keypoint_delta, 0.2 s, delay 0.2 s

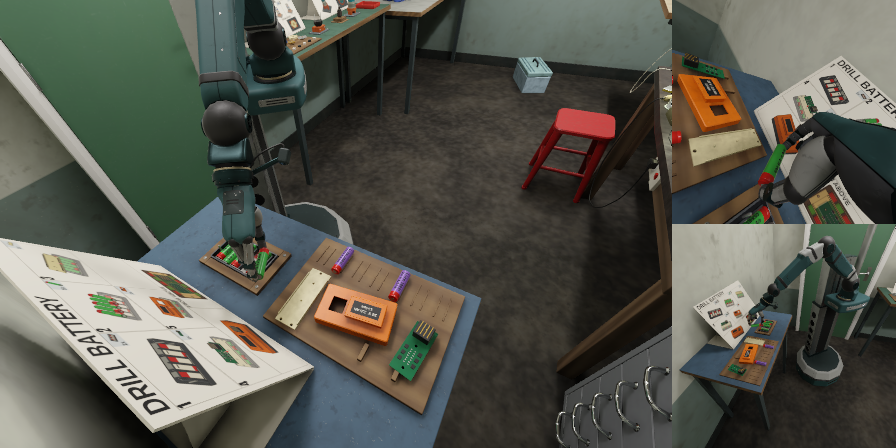R -176 428 330, 3 99 -10, 1 -10 -99, 40, tips 15 9 124, 15 83 125, 6 45 63. Base. Camera 522, -6 72 69, 100 8 0

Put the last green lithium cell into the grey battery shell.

R431533543576483492539500528t501518498i501483498m500500500 B500500500
